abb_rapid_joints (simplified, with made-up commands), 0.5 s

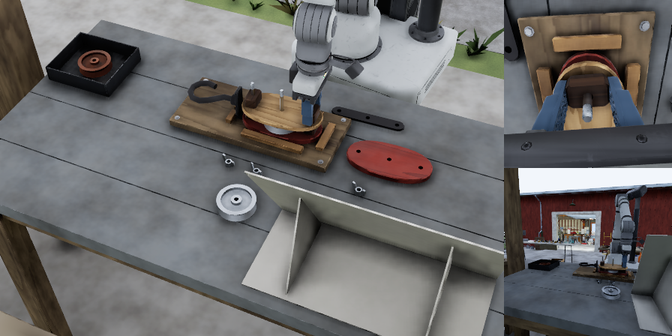R joints -15 7 126 0 47 -85, 431 96 902, 0 0 -100, 99 17 0, 39. Torso joints 387. Base. Camera 1413 615 1932, -56 -39 -73, -53 84 -4
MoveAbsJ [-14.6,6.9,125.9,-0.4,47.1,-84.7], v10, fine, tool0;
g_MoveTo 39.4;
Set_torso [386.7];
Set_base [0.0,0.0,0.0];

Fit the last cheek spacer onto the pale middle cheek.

MoveAbsJ [-14.6,6.9,125.8,-0.4,47.3,-84.7], v10, fine, tool0;
g_MoveTo 56.1;
Set_base [-0.2,0.0,0.0];
